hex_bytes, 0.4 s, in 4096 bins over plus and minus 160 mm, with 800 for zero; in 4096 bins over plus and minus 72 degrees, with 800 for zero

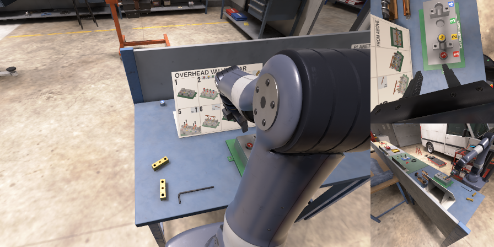R 205 484 468, 36 92 15, 37 1 -93, 48. Base. Head -11 46. Camera 666, 0 72 70, 100 0 0

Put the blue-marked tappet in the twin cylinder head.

48248F5878067FE7F38F3800800800800800
